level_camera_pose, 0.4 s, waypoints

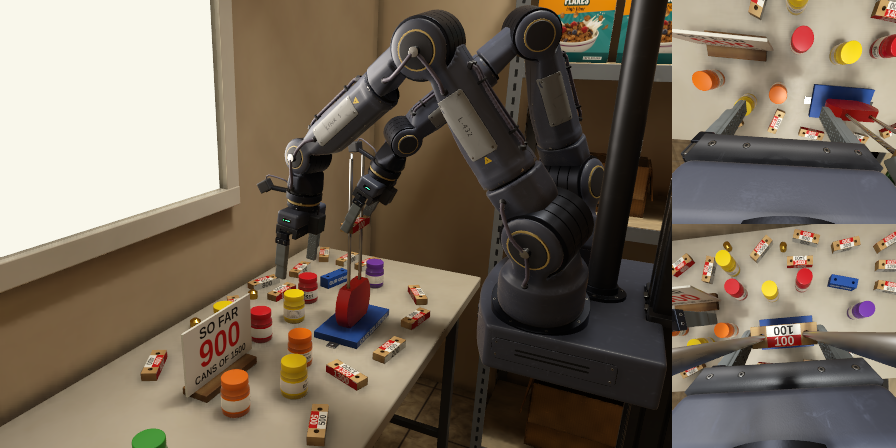R 52 360 1177, -40 89 21, 47 0 89, 89. L -73 405 1028, -11 99 5, 46 0 89, 107. Base. Camera 626, 0 30 95, 100 -1 0
R513590544460589521547500589089 L482601507489599505546500589107 B500500500

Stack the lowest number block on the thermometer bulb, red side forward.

R513610544460589521546500589084
